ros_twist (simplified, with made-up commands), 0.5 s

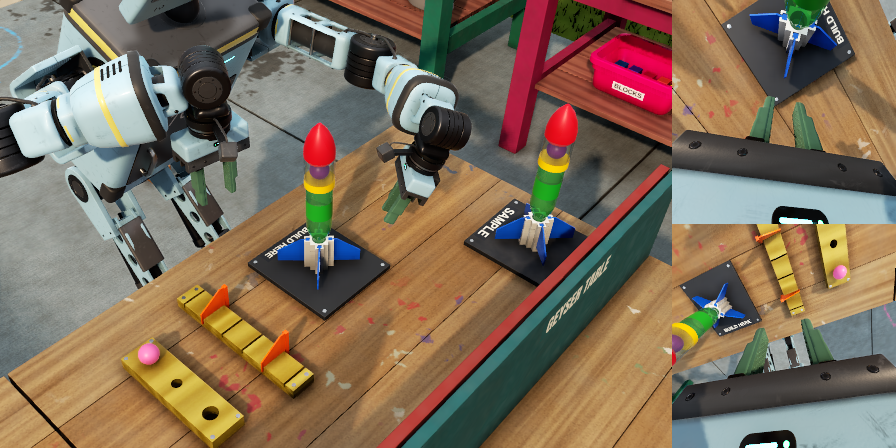R 461 -271 322, 0 0 -100, -23 -97 0, 44. L 605 36 147, -30 -27 -91, -65 76 -1, 24. Base. Camera 1185 -928 1105, -44 60 -66, 80 61 2

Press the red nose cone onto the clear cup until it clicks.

finished: true
